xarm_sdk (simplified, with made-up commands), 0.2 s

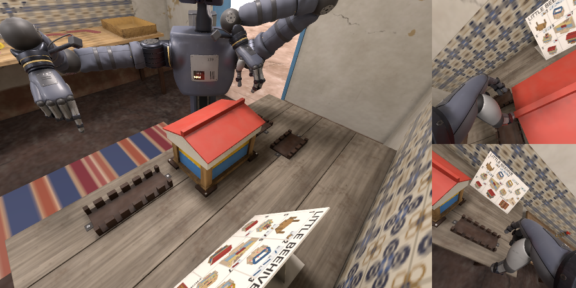R 519 -380 297, -1 0 -100, 82 57 0, 54, tips 15 0 125, 15 94 125, 6 43 74, -10 40 66, -22 39 60. L 329 149 304, 3 2 -100, -72 -70 -3, 50, tips 15 -14 124, 23 -79 125, 6 -79 125, -10 -40 66, -22 -39 59. Base. Camera 1006 -42 635, -73 9 -67, 9 100 4
right.set_servo_cartesian([519.4, -380.2, 297.2, -179.7, -0.1, 125.0])
right.set_gripper_position(476)
right.move_thumb(15.2, -0.3, 124.6)
right.move_index(15.1, 93.8, 125.5)
right.move_middle(6.1, 43.2, 73.9)
right.move_ring(-10.0, 40.0, 65.9)
right.move_little(-21.6, 39.0, 59.7)
left.set_servo_cartesian([329.3, 148.7, 304.0, -178.1, -0.5, -45.8])
left.set_gripper_position(440)
left.move_thumb(15.1, -14.3, 124.4)
left.move_index(23.2, -79.1, 125.5)
left.move_middle(6.2, -78.9, 125.0)
left.move_ring(-9.8, -40.1, 65.7)
left.move_little(-21.6, -39.2, 59.3)
base.move(0.0, 0.0, 0.0)

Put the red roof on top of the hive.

finish()
